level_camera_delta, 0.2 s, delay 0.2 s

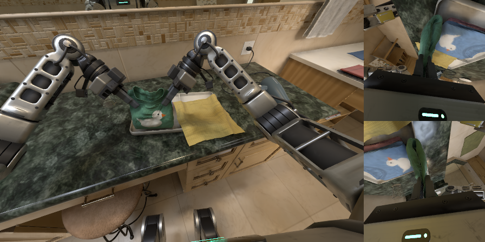R -58 277 343, -61 74 -29, 20 -21 -96, 8. L -157 276 331, 66 74 -14, -2 21 98, 7. Base. Head -6 48. Camera 433, 0 74 67, 100 0 0

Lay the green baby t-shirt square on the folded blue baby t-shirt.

R499502508496500499499 L499502508496500500499 B500500500
